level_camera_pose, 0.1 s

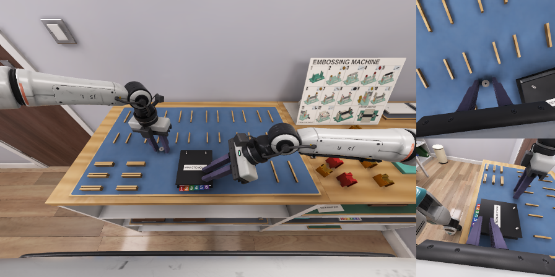R -5 436 209, -70 71 -1, -1 0 100, 20. L -198 480 345, 0 100 0, 99 0 -17, 40. Base. Head 0 50. Camera 1355, 0 77 64, 100 0 0
R499609302430571499499500600020 L451620336500600500599500483040 B500500500 E500500

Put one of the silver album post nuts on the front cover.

L451620336500600500599500483011 E501500
